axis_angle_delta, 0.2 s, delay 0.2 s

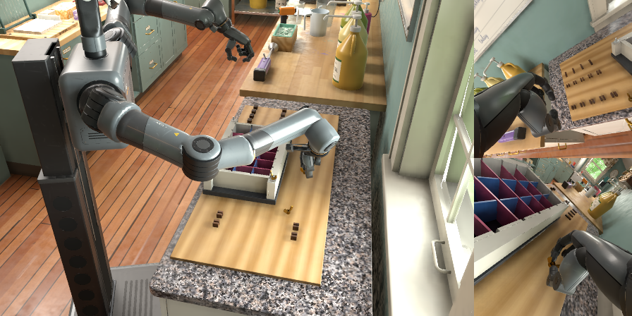R 660 -173 50, -1 -1 -100, 18 98 -1, 1, tips 16 33 107, 25 56 109, 6 45 63, -13 42 57. L 522 363 217, 0 0 -100, -100 10 0, 9, tips 17 -29 108, 25 -64 109, 6 -44 75, -13 -40 67. Base. Camera 281 -1302 874, 12 83 -55, 99 -14 0

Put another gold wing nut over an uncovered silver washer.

right position: 0.0 3.0 7.7; rotation: 0.73 -0.15 -0.66 2.2; gripper: 0.0; thumb: 0.1 0.5 -0.2; index: 0.0 -0.4 -0.2; middle: 0.0 0.0 0.0; ring: 0.0 0.0 0.0
left position: 0.0 0.0 0.0; gripper: 0.9; thumb: 0.0 0.0 0.0; index: -0.1 0.0 0.0; middle: 0.0 0.0 0.0; ring: 0.0 0.0 0.0
